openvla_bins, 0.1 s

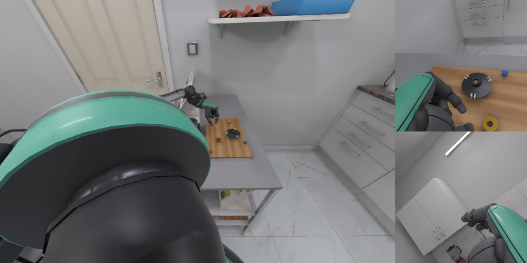R 551 -16 -120, 47 -61 64, 79 -3 -62, 96, tips 15 -12 123, 21 106 124, 4 106 125, -13 107 122, -28 104 102. L 90 -50 739, 23 90 36, -82 38 -42, 7, tips 16 -31 125, 15 -62 125, 7 -43 72, -10 -41 64, -22 -39 57. Base. Head 63 40. Camera 569, -3 -76 -65

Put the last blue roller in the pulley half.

128 128 128 128 128 128 255 128 128 128 128 128 128 128 128 128 128 128 128 128 128 128 144 133 126 126 118 118 18 128 128 128 128 128 128 127 128 128 128 128 128 127 128 129 128 128 128 128 128
